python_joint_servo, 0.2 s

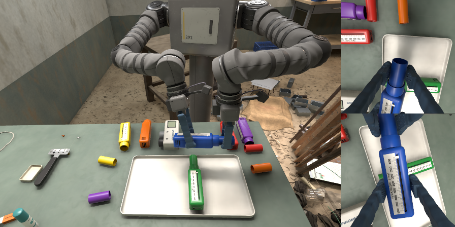R joints 72 8 -71 78 91 -93 -10, 621 103 144, 26 33 -91, 93 17 33, 43. L joints 81 34 -78 83 -143 123 107, 599 215 151, -2 6 -100, 98 21 -1, 27. Camera 1073 225 609, -74 -31 -60, -35 94 -6
right.servo_j([1.264, 0.143, -1.244, 1.368, 1.593, -1.618, -0.180])
right.gripper.move(0.043)
left.servo_j([1.406, 0.598, -1.356, 1.449, -2.500, 2.155, 1.860])
left.gripper.move(0.027)

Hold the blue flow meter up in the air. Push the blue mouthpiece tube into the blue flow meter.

right.servo_j([1.264, 0.136, -1.245, 1.368, 1.593, -1.612, -0.176])
right.gripper.move(0.030)
left.servo_j([1.405, 0.595, -1.352, 1.449, -2.496, 2.152, 1.861])
left.gripper.move(0.015)
